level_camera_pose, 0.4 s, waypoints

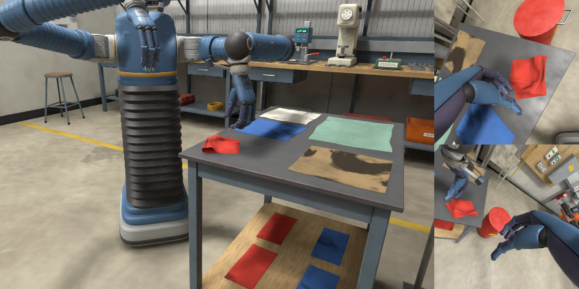R -209 79 962, -3 100 5, 50 5 -86, 42, tips 15 13 144, 23 70 142, 6 70 142, -11 70 137. L 49 263 985, -28 89 35, -56 -45 70, 40, tips 15 -14 144, 23 -69 142, 6 -69 142, -11 -69 137. Camera 1141, 1 34 94, 100 -2 0
R448520490497600505550505414042t500500500i500500500m500500500r500500500 L512566496472589535444455570040t500500500i500500500m500500500r500500500

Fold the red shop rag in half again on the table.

R448520491497600505550505414042m500499500 L514569498459589520420454538040
